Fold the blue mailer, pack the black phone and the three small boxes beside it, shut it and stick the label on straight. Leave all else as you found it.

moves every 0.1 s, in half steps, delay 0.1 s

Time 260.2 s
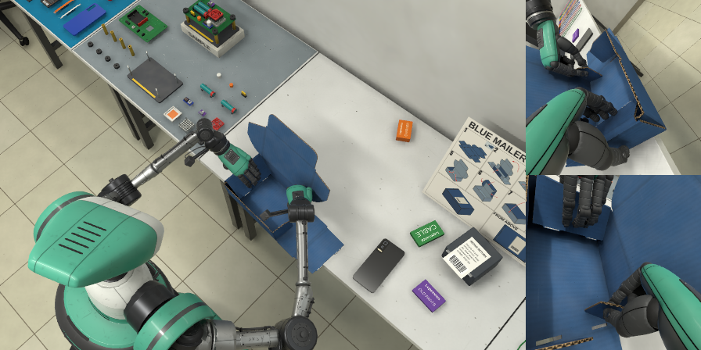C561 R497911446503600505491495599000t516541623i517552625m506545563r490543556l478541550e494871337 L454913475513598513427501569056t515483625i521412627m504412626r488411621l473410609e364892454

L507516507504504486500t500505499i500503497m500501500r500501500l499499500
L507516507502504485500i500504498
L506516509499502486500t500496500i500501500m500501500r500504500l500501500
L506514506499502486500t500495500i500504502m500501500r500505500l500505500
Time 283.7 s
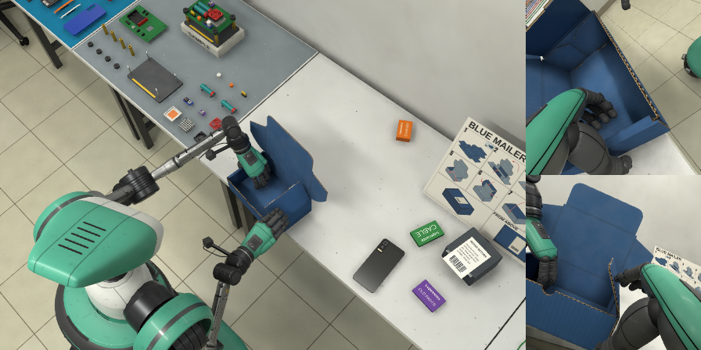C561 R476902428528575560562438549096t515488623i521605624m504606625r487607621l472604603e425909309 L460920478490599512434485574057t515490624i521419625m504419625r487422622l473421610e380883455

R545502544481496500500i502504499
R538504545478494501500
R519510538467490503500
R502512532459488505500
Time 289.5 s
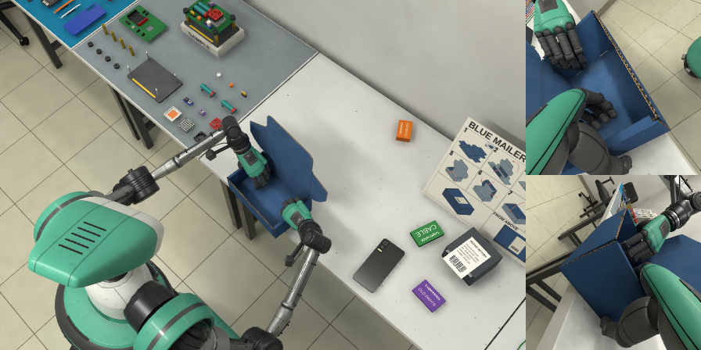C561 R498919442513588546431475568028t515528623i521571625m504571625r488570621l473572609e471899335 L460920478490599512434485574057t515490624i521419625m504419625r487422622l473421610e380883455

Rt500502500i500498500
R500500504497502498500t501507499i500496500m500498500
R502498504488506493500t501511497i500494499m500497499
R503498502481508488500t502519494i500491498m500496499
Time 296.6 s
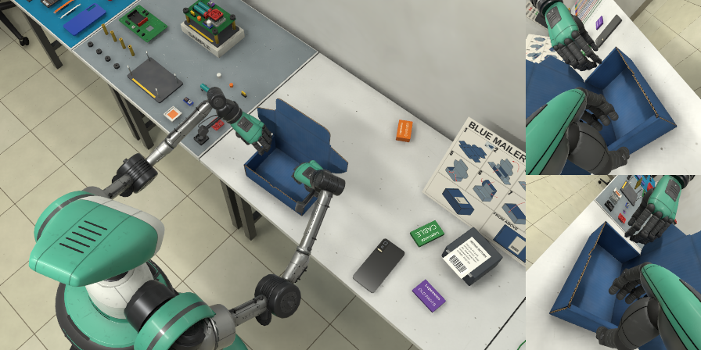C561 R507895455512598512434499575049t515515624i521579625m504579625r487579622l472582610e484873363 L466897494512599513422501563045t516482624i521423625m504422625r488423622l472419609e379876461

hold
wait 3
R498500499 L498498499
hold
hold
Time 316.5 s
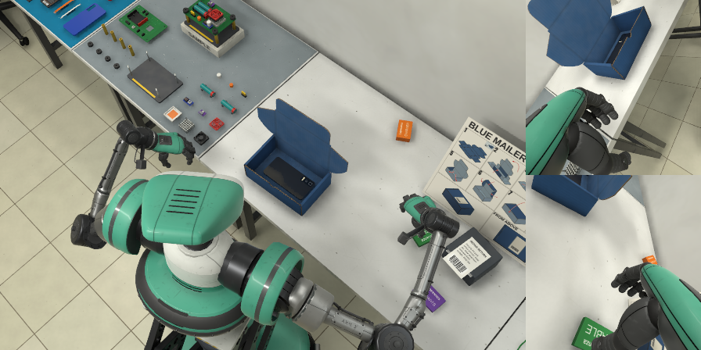C561 R586896424510599505461500592078t515501625i521593626m504593625r487594621l472594607e552858329 L406894480500600500402500480050t515486625i521421626m504421625r487420621l472418609e343893423

R544588513
R514566516498498499500
R503524507
hold
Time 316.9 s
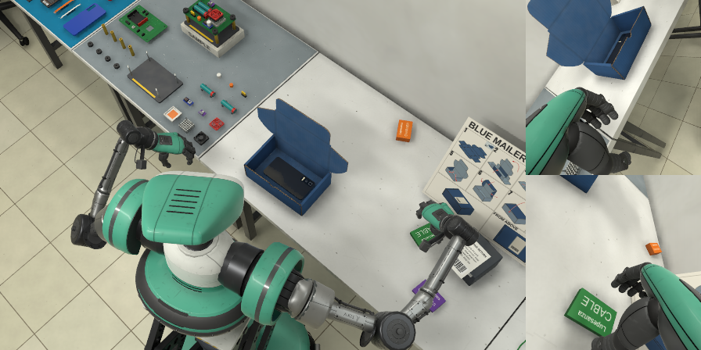C561 R597908425510599505458500591078t515501625i521593626m504593625r487594621l472594607e553863337 L406894480500600500402500480050t515486625i521421626m504421625r487420621l472418609e343893423

hold
hold
hold
R501520503
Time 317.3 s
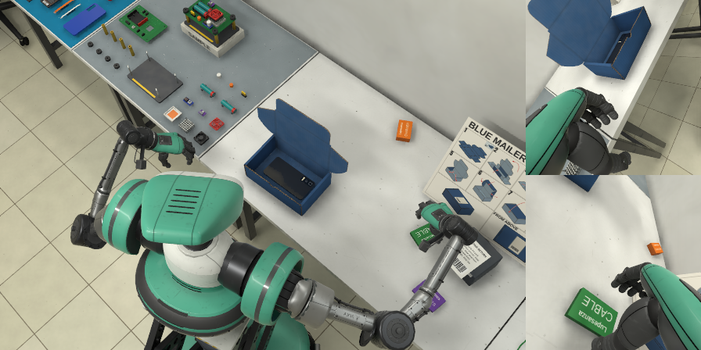C561 R597908425511599505457500590078t515501625i521593626m504593625r487594621l472594607e553863337 L406894480500600500402500480050t515486625i521421626m504421625r487420621l472418609e343893423

R500538504
R498548503
R499542502
R500538500
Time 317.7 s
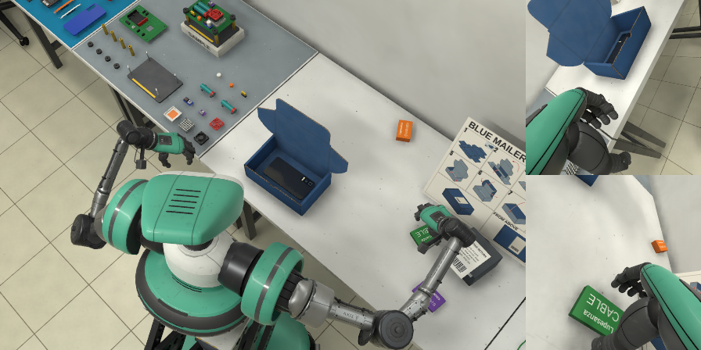C561 R597914425511599505457500590078t515501625i521593626m504593625r487594621l472594607e553866338 L406894480500600500402500480050t515486625i521421626m504421625r487420621l472418609e343893423

R500532500
R500518500
hold
R500504500
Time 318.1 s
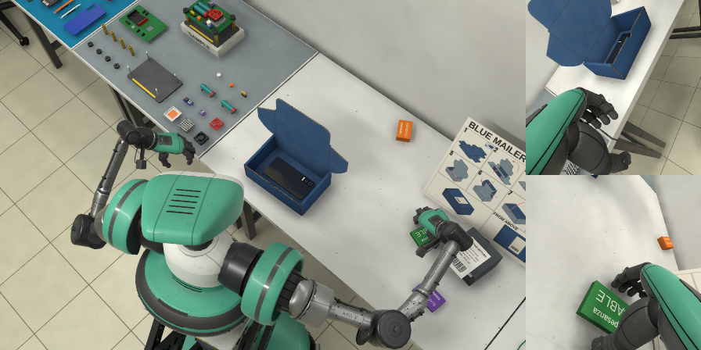C561 R597920426511599505457500590078t515501625i521593626m504593625r487594621l472594607e552869339 L406894480500600500402500480050t515486625i521421626m504421625r487420621l472418609e343893423

R500504500t500501500i500499500m500497500r500497500l500497501
Rt500503500i500497500m500495500r500495500l500496502
Ri500497500m500495500r500495500
Rt500503500i500496500m500495500r500495500l500494501
Rt500503500i500496500m500495500r500495500l500495500
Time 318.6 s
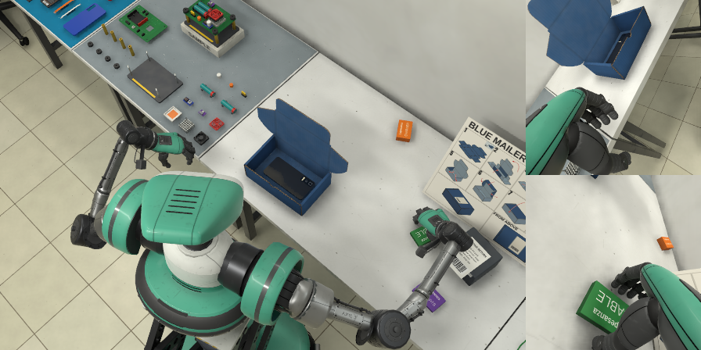C561 R597920426511599506457499590073t515503625i521592625m504589625r487589621l473589609e552869339 L406894480500600500402500480050t515486625i521421626m504421625r487420621l472418609e343893423

Rt500503500i500495500m500495500r500495500l500498500
Rt500503500m500495500r500495500
Rt500503500i500495500m500495500r500495500l499503498
Rt500503500i500494500m500495500r500495500l499503498
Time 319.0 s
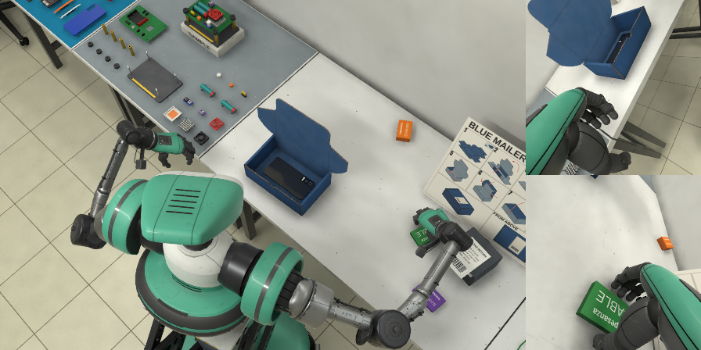C561 R597920426511599506457499590066t515505625i521590625m504583625r487583621l474583611e552869339 L406894480500600500402500480050t515486625i521421626m504421625r487420621l472418609e343893423

Rt500504500m500495500r500495500l499503498
Ri501494500m500495500r500495500l499508498
Rt500504500i501494500m500495500r500495500
Rt500504500i500494501m500495500r500495500
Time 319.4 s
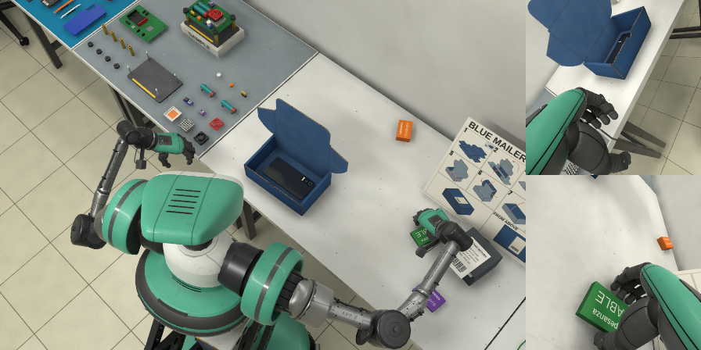C561 R597920426511599506457500590058t515508625i521587625m504577625r487577621l473586610e552869339 L406894480500600500402500480050t515486625i521421626m504421625r487420621l472418609e343893423

Rt500504500i500494501m500495500r500495500
Rt500499500i500494500m500499500r500495500
Ri500496500r500495500
Ri500496500r500501500
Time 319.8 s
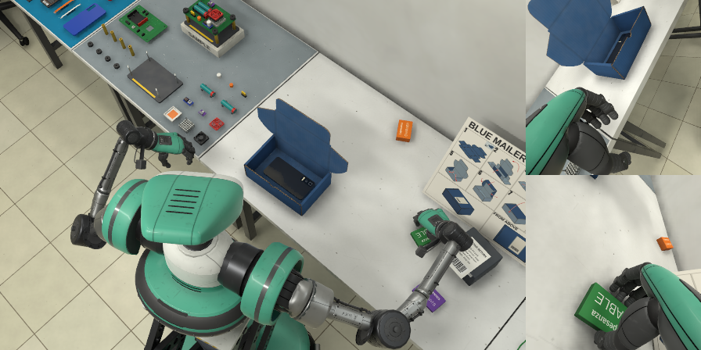C561 R597920426511599506457499590055t515509625i521584625m504574626r487572622l473590609e552869339 L406894480500600500402500480050t515486625i521421626m504421625r487420621l472418609e343893423

Ri500495500m500501500
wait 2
Ri500495500
hold
Ri500495500
Ri500495500
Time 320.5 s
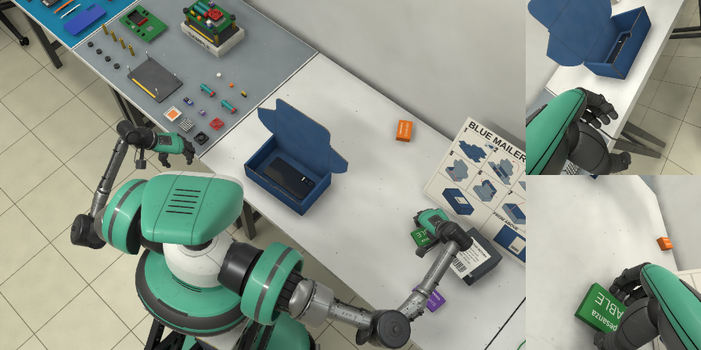C561 R597920426511599506457499590055t515508625i521580625m504575626r487574622l473590609e552869339 L406894480500600500402500480050t515486625i521421626m504421625r487420621l472418609e343893423

hold
Ri500495500
Ri500495500
hold
Ri500495500
Ri500495500
Ri500494500
hold
Ri500494500
Ri501494500
Ri501493500
Ri500492500
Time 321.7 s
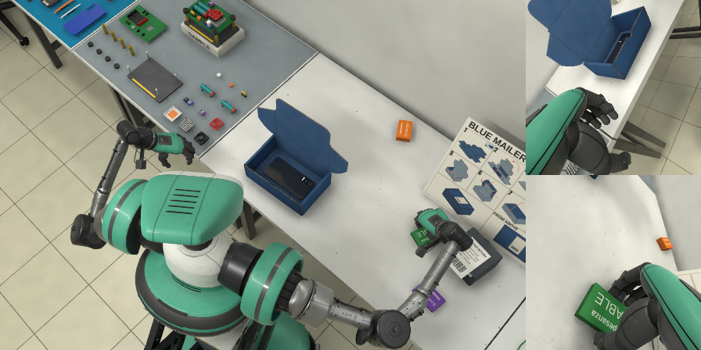C561 R597920426511599506457499590052t515508625i521575626m504575626r487574622l473590609e552869339 L406894480500600500402500480050t515486625i521421626m504421625r487420621l472418609e343893423

Rt500505500i500495499m500498500r500499500
Rt501518498i500490497m500495498r500498500
Rt502530495i500484495m500492497r500496499l500499500
Rt503533494i499481495m500492498r500496499
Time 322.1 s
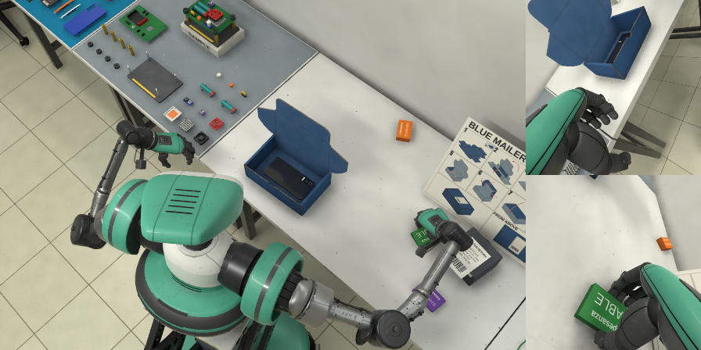C561 R597920426511599506457499590047t515510624i521573626m504573625r487573622l473590609e552869339 L406894480500600500402500480050t515486625i521421626m504421625r487420621l472418609e343893423

Rt502532494i499479495m500490498r500496499l500499500
Rl500498501
Rt502532493m500490497
Ri500479494
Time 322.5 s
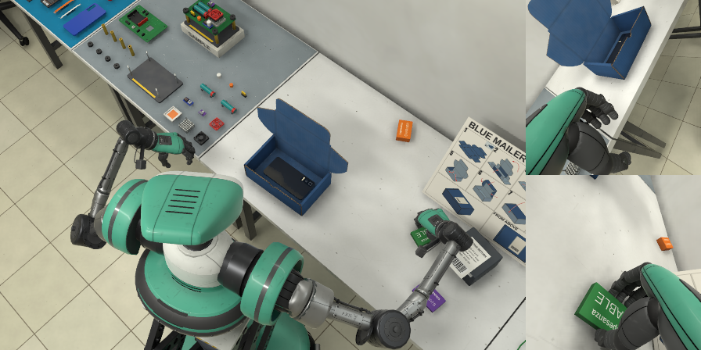C561 R597920426511599506457499590046t515512625i521572626m504572625r487572621l472589609e552869339 L405894480500600500402500480050t515486625i521421626m504421625r487420621l472418609e343893423

Rl500501500
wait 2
R502488497
R502468497e508478491
R500436500
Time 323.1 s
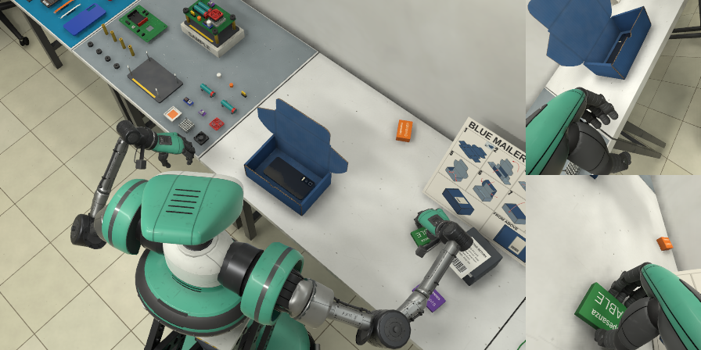C561 R597920426511599505457500590045t516512625i521572626m504572625r487572621l472588610e552868339 L406894480500600500402500480050t515486625i521421626m504421625r487420621l472418609e343893423

R499414502t500532493
R500398500
R500404500
R500438500
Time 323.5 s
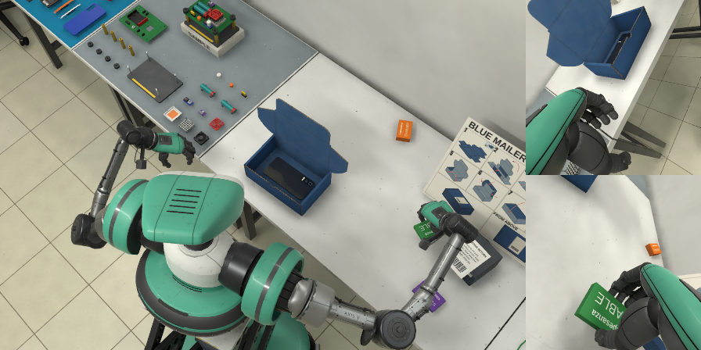C561 R597904426511599505457500590045t515512625i521572626m504572625r487572621l472588610e554862337 L406894480500600500402500480050t515486625i521421626m504421625r487420621l472418609e343893423

hold
hold
hold
R454498507500506500500
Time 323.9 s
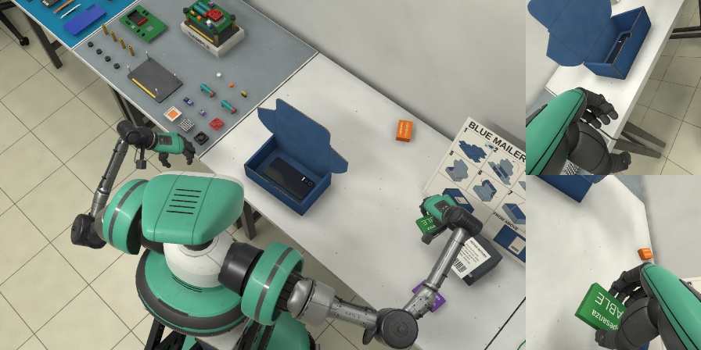C561 R597897426511599505457500590045t515512624i521572626m504572625r487572621l472588610e555859338 L406894480500600500402500480050t515486625i521421626m504421625r487420621l472418609e343893423

R404494514500514500500e482494449
R373492520500516500500e474508447
R373492520500518500500e473524460
R373494520500516500500
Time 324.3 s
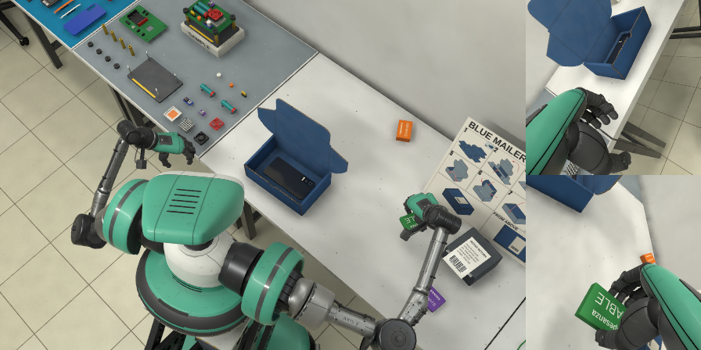C561 R582896428512599504464500593045t515512624i521572626m504572625r487572621l472588610e552859330 L406894480500600500402500480050t515486625i521421626m504421625r487420621l472418609e343893423

R374496521500516500500
R374494521500516500500
R375492520500518500500
R389494523501518503500
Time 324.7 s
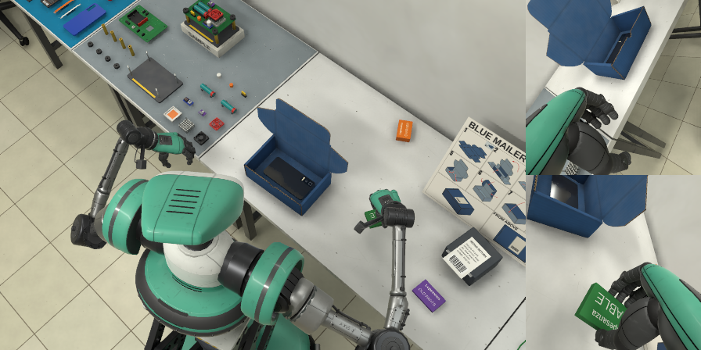C561 R556895431513599503475501597045t515512624i521572626m504572625r487572621l472588610e549862326 L406894480500600500402500480050t515486625i521421626m504421625r487420621l472418609e343893423

R408496528501520503500
R424498528500520500500e529464532
R429500531500524500500e514532553
R429500539502528501500e498592579
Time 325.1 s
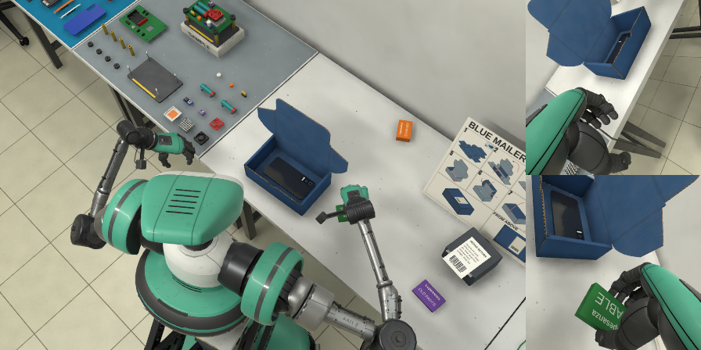C561 R536894436513599501488501599045t515512624i521572626m504572625r487572621l472588610e553855330 L406894480500600500402500480050t515486625i521421626m504421625r487420621l472418609e343893423

R428498545502528501500
R424500552500534500500
R417500562500540500500e470582648
R419502570500546500500e459566658
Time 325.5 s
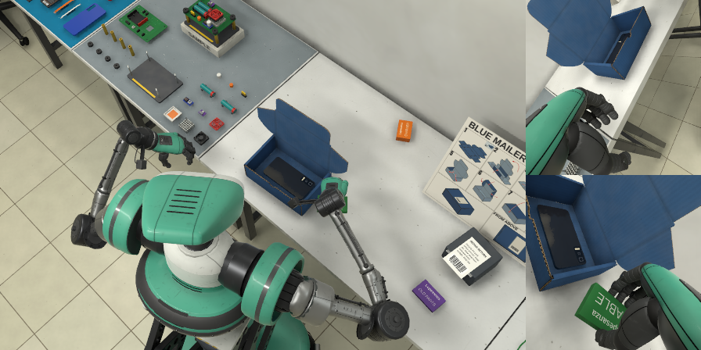C561 R522894444512599499509500600045t515512624i521572626m504572625r487572621l472588610e551874348 L406894480500600500402500480050t515486625i521421626m504421625r487420621l472418609e343893423

R430502572498548499500e447548651
R440504571498548499500
R445504570501548498500
R450510566501544498500e439506606
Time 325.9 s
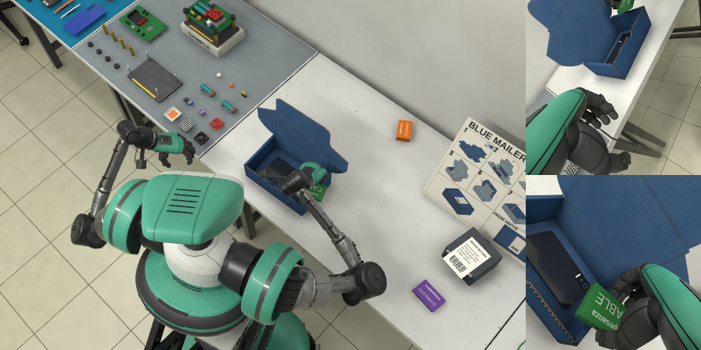C561 R507895458511599494541501591045t515512624i521572626m504572625r487572621l472588610e540885378 L406894480500600500402500480050t515486625i521421626m504421625r487420621l472418609e343893423

R455514562501540498500e473466594
R475532548500528500500e499456558
R498554529500514500500e509478515
R508574510e503510483
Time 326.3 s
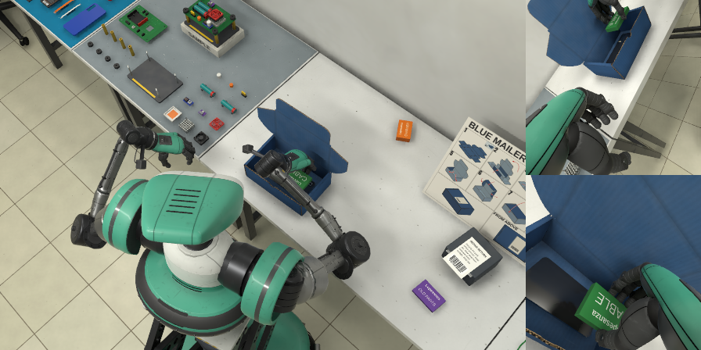C561 R498898470510599492564500577045t515512624i521572626m504572625r487572621l472588610e533881397 L406894480500600500402500480050t515486625i521421626m504421625r487420621l472418609e343893423

R506578501e501522472
R501568498502500501500e499520476
R500554500t502530494i499480495r501497500
R500532500t501515498i499490498m501495499r500498500
